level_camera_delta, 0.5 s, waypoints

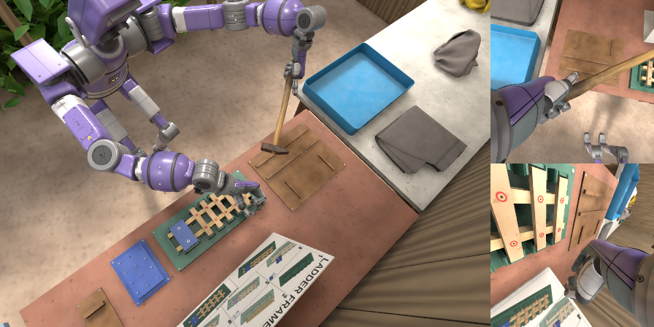R 107 867 235, 54 40 -74, 64 37 67, 5, tips 18 33 107, 18 61 108, 6 43 74, -10 40 66. L 168 755 676, -71 69 -10, -70 -68 22, 0, tips 64 -97 78, 22 -39 64, 5 -41 52, -12 -40 46. Base. Camera 1770, 7 90 42, 100 -8 0

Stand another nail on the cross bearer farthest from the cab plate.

R431499426526525496499t500500500m500500500r500499500 L500499500498500500500t500501501i500499495m500496500r500498500 B500500500
